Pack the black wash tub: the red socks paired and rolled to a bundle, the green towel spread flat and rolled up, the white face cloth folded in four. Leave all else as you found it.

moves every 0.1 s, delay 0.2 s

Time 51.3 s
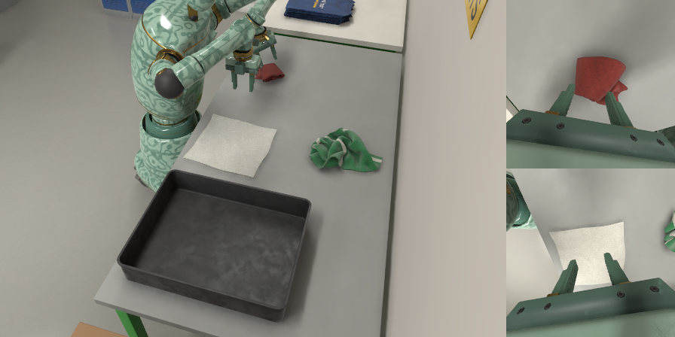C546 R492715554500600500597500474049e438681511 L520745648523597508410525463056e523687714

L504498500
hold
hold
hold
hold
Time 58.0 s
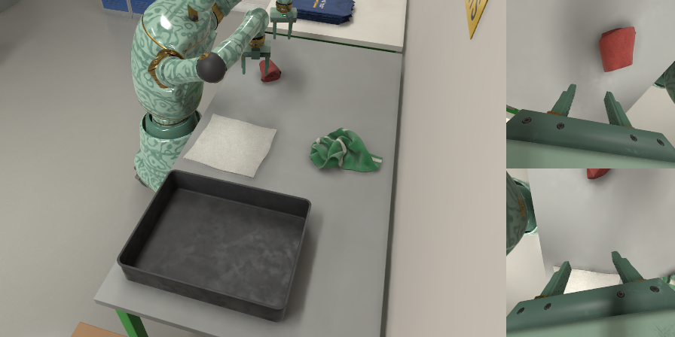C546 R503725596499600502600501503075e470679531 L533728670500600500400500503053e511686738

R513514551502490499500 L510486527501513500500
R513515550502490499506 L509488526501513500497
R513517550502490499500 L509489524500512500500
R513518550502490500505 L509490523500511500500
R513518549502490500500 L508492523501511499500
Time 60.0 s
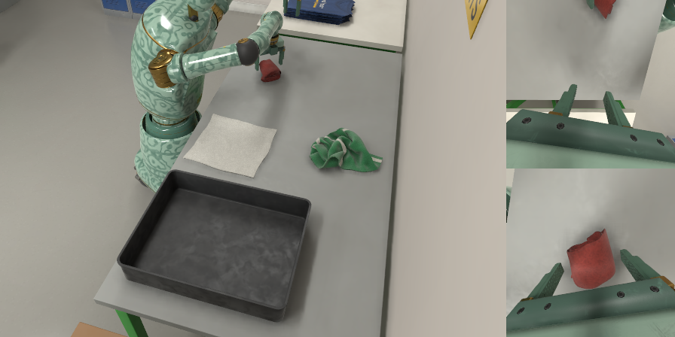C546 R519754650498600505592500540105e495695579 L544715699500600500413500550050e498684750

hold
R500502499500500500476
hold
R500500501500501500490
R500499501501501500490
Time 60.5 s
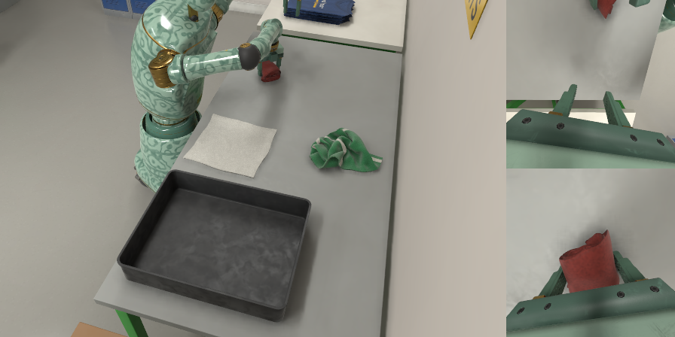C546 R519761650498600505592500540077e496698579 L544715699500600500413500550050e498684750

R500499500501500500490
R500499500500499500490
R499500501500500500490
R499500500500500500490
R500499499500500500490
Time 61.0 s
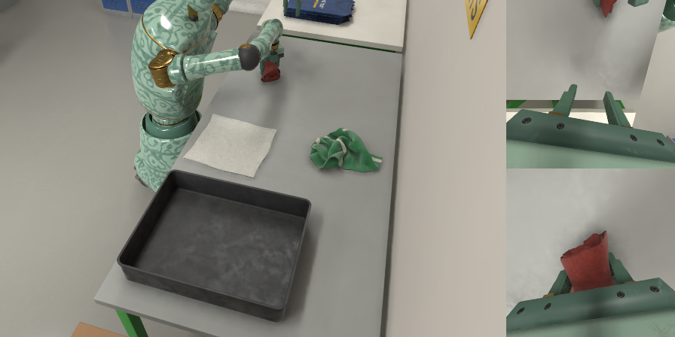C546 R519761650498600506592500540057e496699579 L544715699500600500413500550050e498684750

R500499500500500500490
R500499501500500500490
R500498501500500500490
R499496500500500499490
R499497500
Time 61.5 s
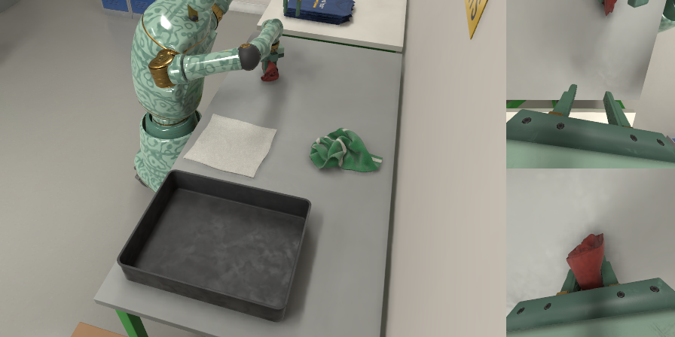C546 R519761650497600506592500540030e496699579 L544715699500600500413500550050e498684750

R499499500500500500500
hold
R499500500500500500496
hold
hold
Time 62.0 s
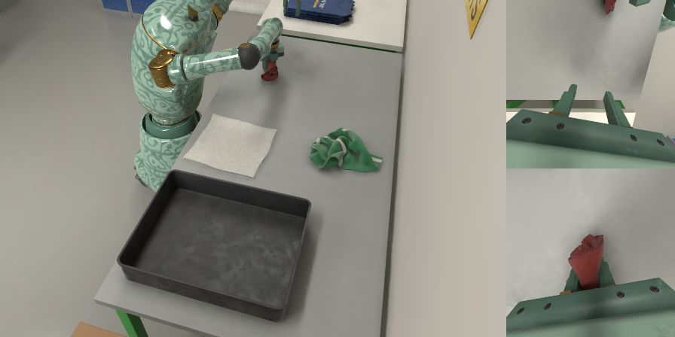C546 R519760650498600506592499540023e496698579 L544715699500600500413500550050e498684750

hold
R499491498
R498481494
R497471490
R497465486500501500500
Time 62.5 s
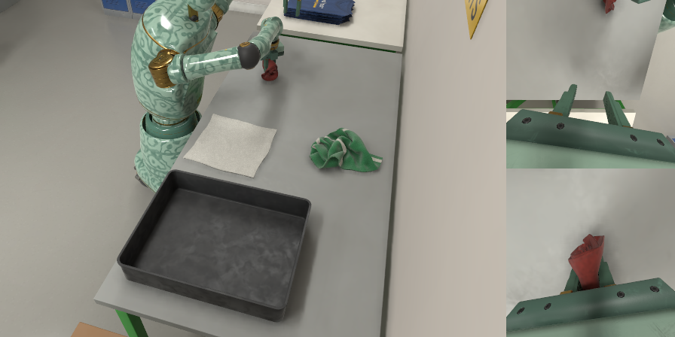C546 R519758650498600506592499540022e496697579 L544715699500600500413500550050e498684750

R496464476500506500500
R496466466500511499500
R497472454500517497500
R497478445499521496500
R497483440499524496500
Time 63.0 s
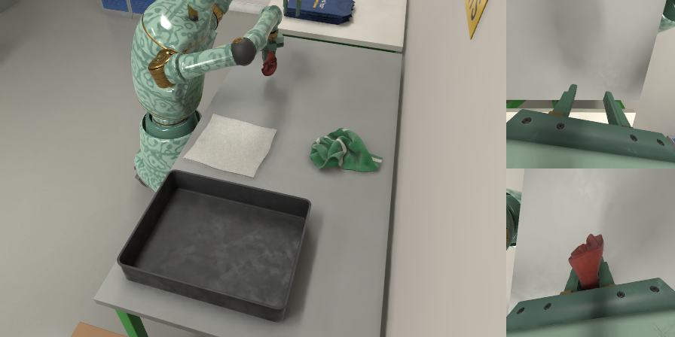C546 R518740637501600507596497529022e492687568 L544715699500600500413500550050e498684750

R497484438500526496500
R496485438500526496500
R496485437499526496500
R495486437499525497500
R493486436499525497500
